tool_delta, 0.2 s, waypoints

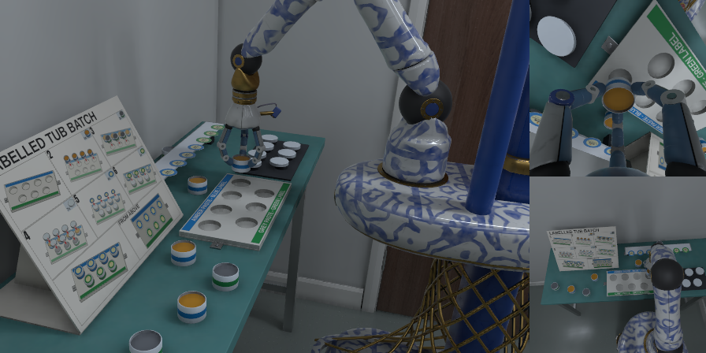R -30 499 1250, 0 100 0, -7 0 -100, 42, tips 0 -28 146, 25 15 146, -26 15 146. Base. Camera 578, 2 40 92, 100 -6 0

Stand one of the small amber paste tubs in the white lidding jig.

R500500501500500500485t500508497i491494497m510495497 B500500500
